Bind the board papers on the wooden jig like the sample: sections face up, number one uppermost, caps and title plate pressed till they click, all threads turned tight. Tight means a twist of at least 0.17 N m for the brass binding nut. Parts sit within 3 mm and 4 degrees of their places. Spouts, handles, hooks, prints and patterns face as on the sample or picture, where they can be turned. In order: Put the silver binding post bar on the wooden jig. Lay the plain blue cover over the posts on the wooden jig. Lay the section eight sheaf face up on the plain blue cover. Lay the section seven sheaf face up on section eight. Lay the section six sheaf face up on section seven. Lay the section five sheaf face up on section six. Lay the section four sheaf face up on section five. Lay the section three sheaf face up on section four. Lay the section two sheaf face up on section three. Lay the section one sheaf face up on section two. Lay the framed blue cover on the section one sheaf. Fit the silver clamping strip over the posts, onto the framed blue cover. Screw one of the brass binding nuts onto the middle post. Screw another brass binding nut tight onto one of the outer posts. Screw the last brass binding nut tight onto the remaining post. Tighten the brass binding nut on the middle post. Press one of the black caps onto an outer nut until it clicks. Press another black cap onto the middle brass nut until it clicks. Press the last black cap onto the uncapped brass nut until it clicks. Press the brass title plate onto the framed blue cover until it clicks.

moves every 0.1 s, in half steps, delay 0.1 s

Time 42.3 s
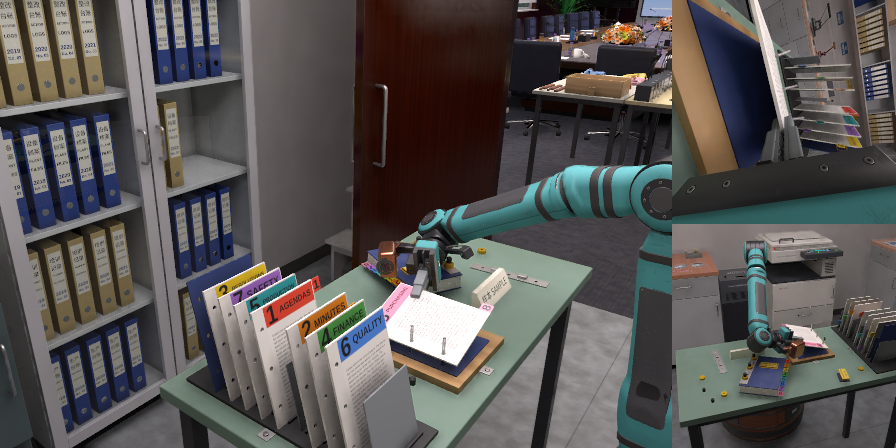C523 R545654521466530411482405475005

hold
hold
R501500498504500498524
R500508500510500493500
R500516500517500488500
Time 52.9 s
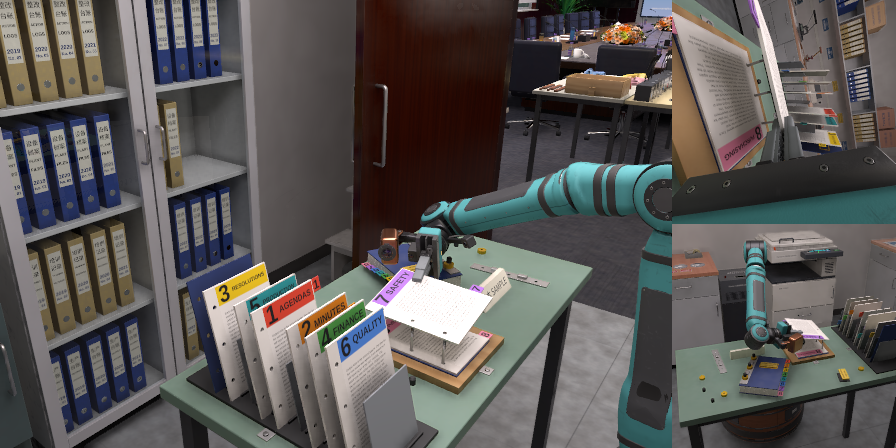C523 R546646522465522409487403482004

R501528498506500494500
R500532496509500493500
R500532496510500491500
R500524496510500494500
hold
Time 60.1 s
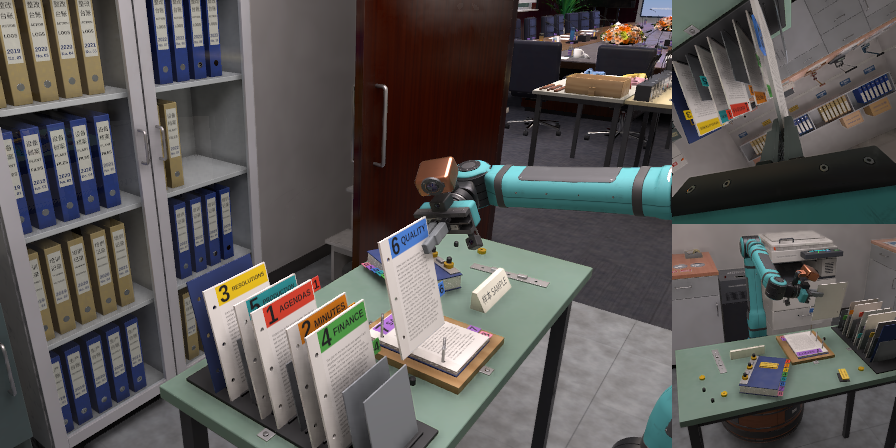C523 R543608489448526419576470442004

R509538552475506456500
R505544545476506454500
R505546543476506454500
R502544542475506454500
R504546544475504455500
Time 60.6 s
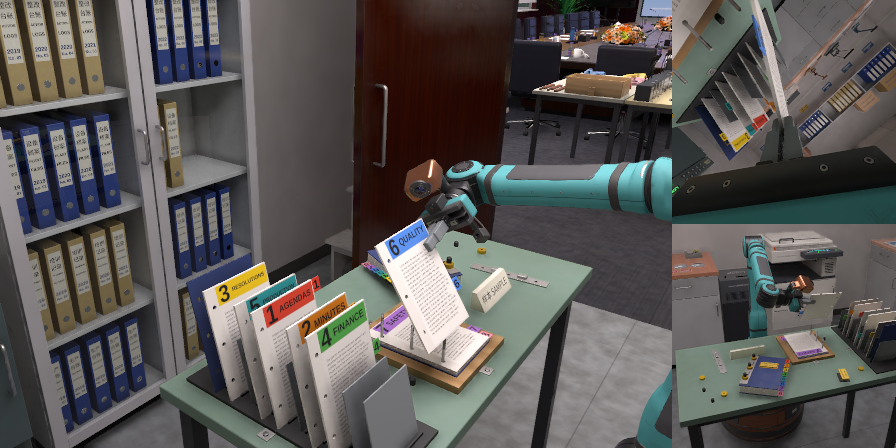C523 R545616500452527416560440447004

R504544544476504454500
R503546542476504454500
R504544542476506456500
R503544543476506456500
R503544543475506457500
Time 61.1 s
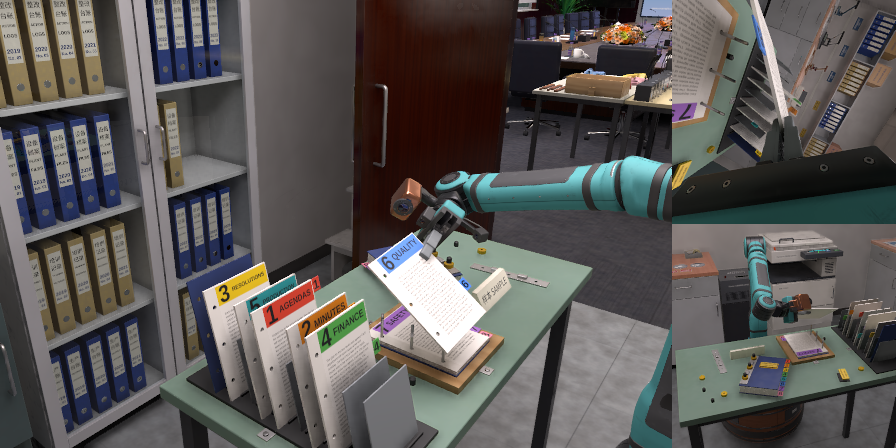C523 R545625508458526413535417458004

R504544543475506454500
R503544541476506453500
R503544542475506454500
R502544542476506456500
R504548540478504458500
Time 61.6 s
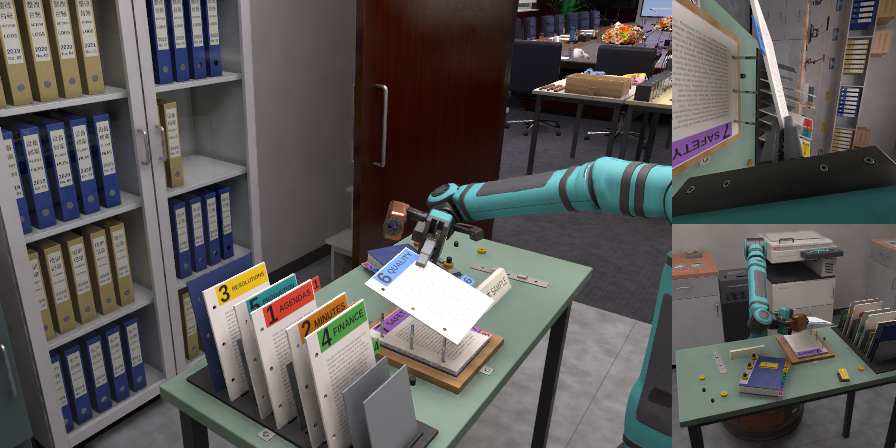C523 R545634517462524411505404472004

R503552530484504467500
R503554519489502478500
R502540508
hold
hold
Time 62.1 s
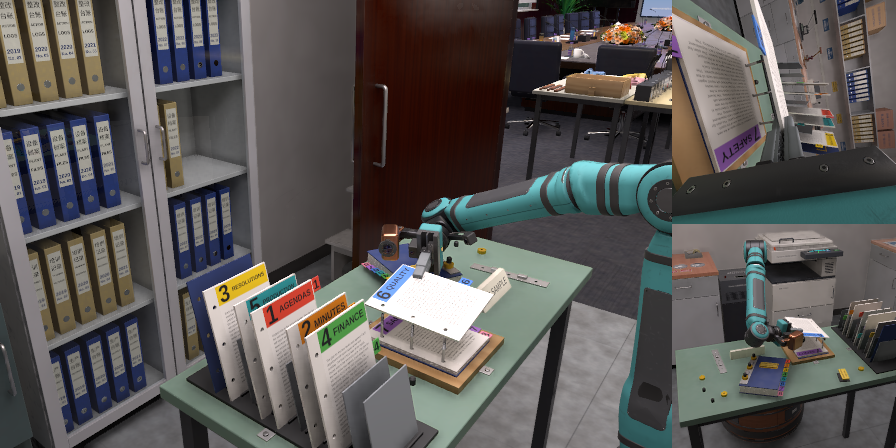C523 R546644522464522409487403482004

hold
hold
R501506498
R501516498501500498500
R501526498501500496500
R501532498504500495500
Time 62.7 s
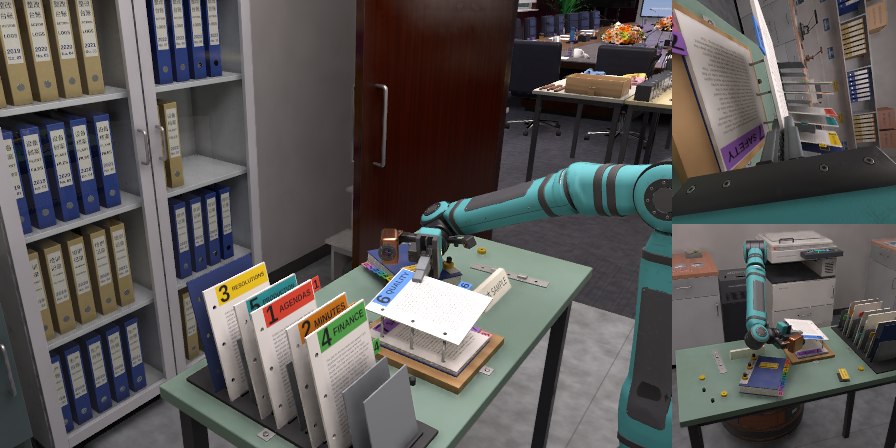C523 R546646522465522409487403481004

R500538496507500494500
R500542496508500492500
R500532496
R501518498504500497500
hold
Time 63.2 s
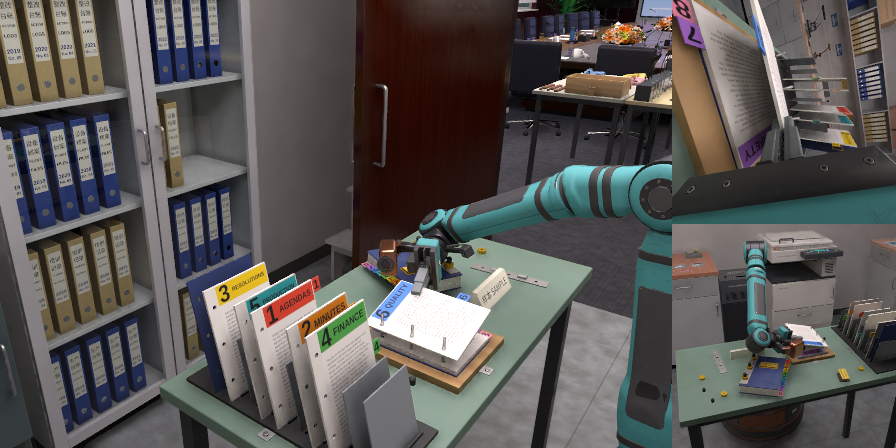C523 R545654522466527410482404478004

hold
hold
R501498498500500500526
hold
hold
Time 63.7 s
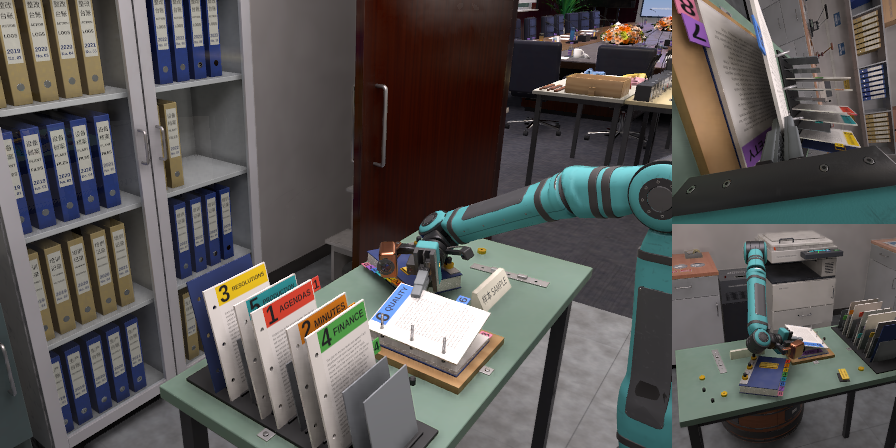C523 R545654522466528410483404477016

hold
R502500501501500498520
R502506501506500494500
R503512502513500492500
R507518507519500486500
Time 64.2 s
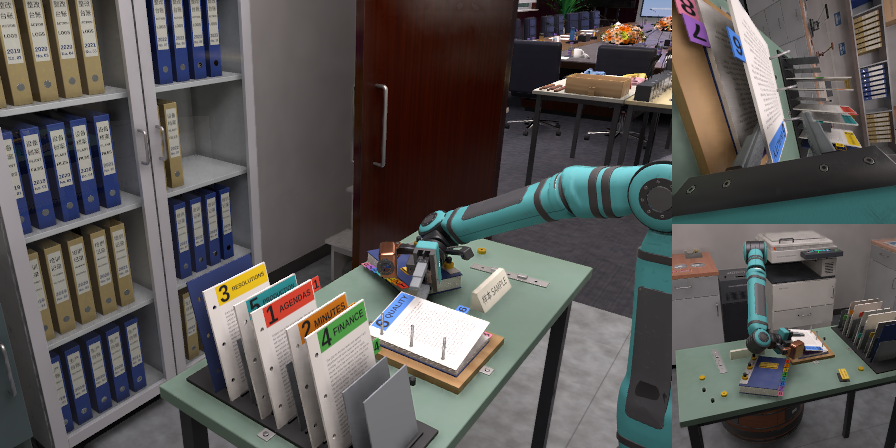C523 R545655522466530411481405475050

R514520515521500485500
R526512531517500488500
R534498543
R523466534507498504500
R499440513507496513500
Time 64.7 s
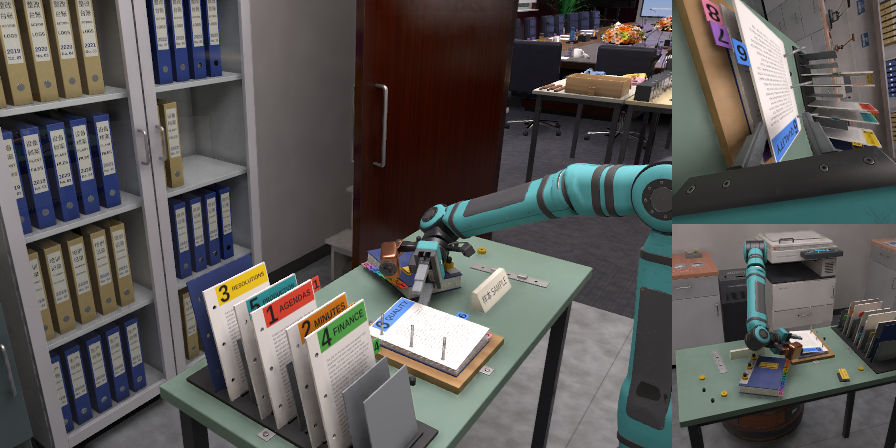C523 R549657527469542415474410465050

R467436482510494527500
R443448462513492536472
R430464450517490544500
R423470447517490547500
R424472447517490547500
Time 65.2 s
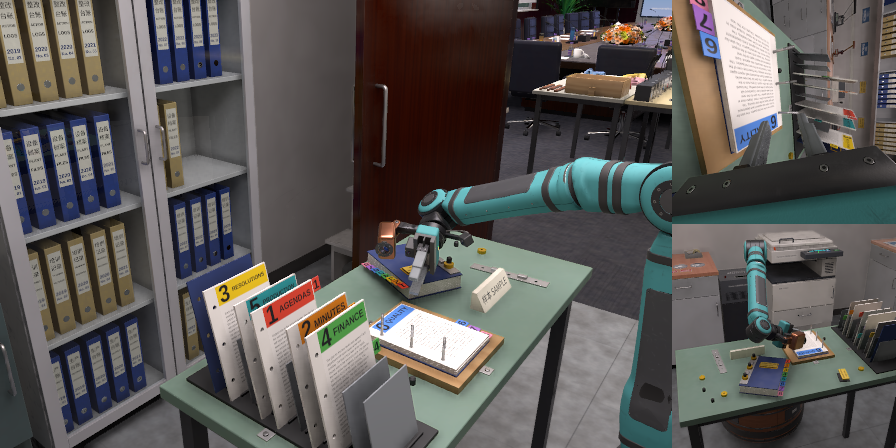C523 R541648523465542416494410457022

R424470447516490547500
R423470447516490547500
R423470445518490549500
R423470446518490548500
R423470445518490548500
